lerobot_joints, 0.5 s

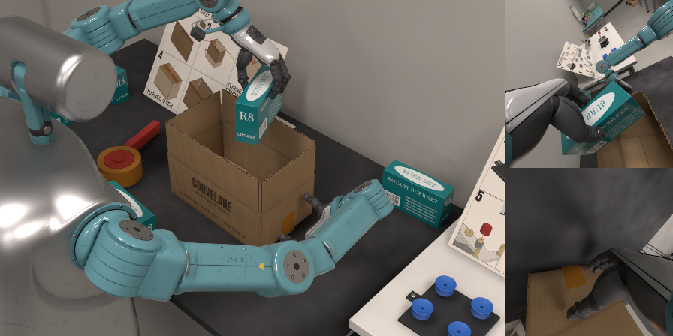R joints 65 16 -40 43 88 -99 139, 569 -103 854, 11 95 -30, -69 -15 -71, 86, tips 15 -4 125, 21 97 125, 4 97 125. L joints 104 20 -67 76 91 -78 -3, 567 24 1131, 0 0 -100, -50 87 0, 44, tips 15 -15 124, 20 -74 125, 5 -74 126. Torso joints 271. Base. Camera -268 -963 1984, 49 60 -64, 77 -64 0
{"right_j1.pos": 65.3, "right_j2.pos": 16.5, "right_j3.pos": -39.7, "right_j4.pos": 43.1, "right_j5.pos": 87.7, "right_j6.pos": -99.4, "right_j7.pos": 138.7, "right_grip.pos": 90, "right_thumb_x.pos": 14.8, "right_thumb_y.pos": -4.1, "right_thumb_z.pos": 124.6, "right_index_x.pos": 21.1, "right_index_y.pos": 97.2, "right_index_z.pos": 125.2, "right_middle_x.pos": 4.0, "right_middle_y.pos": 97.4, "right_middle_z.pos": 125.1, "left_j1.pos": 104.3, "left_j2.pos": 19.8, "left_j3.pos": -67.1, "left_j4.pos": 75.9, "left_j5.pos": 91.0, "left_j6.pos": -78.3, "left_j7.pos": -3.0, "left_grip.pos": 46, "left_thumb_x.pos": 15.0, "left_thumb_y.pos": -15.1, "left_thumb_z.pos": 124.4, "left_index_x.pos": 20.5, "left_index_y.pos": -73.9, "left_index_z.pos": 125.4, "left_middle_x.pos": 4.7, "left_middle_y.pos": -74.3, "left_middle_z.pos": 125.6, "t1.pos": 271.5, "forward.pos": 0.0, "left.pos": 0.0, "turn_left.pos": 0.0}

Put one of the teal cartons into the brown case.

{"right_j1.pos": 65.2, "right_j2.pos": 16.5, "right_j3.pos": -39.7, "right_j4.pos": 43.3, "right_j5.pos": 87.8, "right_j6.pos": -99.4, "right_j7.pos": 138.8, "right_grip.pos": 90, "right_thumb_x.pos": 14.9, "right_thumb_y.pos": -4.4, "right_thumb_z.pos": 124.6, "right_index_x.pos": 21.0, "right_index_y.pos": 97.5, "right_index_z.pos": 125.2, "right_middle_x.pos": 4.0, "right_middle_y.pos": 97.7, "right_middle_z.pos": 125.1, "left_j1.pos": 100.4, "left_j2.pos": 12.1, "left_j3.pos": -64.0, "left_j4.pos": 63.3, "left_j5.pos": 98.5, "left_j6.pos": -81.8, "left_j7.pos": -30.5, "left_grip.pos": 30, "left_thumb_x.pos": 16.0, "left_thumb_y.pos": -36.2, "left_thumb_z.pos": 120.4, "left_index_x.pos": 20.1, "left_index_y.pos": -60.8, "left_index_z.pos": 122.4, "left_middle_x.pos": 4.9, "left_middle_y.pos": -66.3, "left_middle_z.pos": 123.6, "t1.pos": 271.6, "forward.pos": -0.1, "left.pos": 0.0, "turn_left.pos": 0.0}
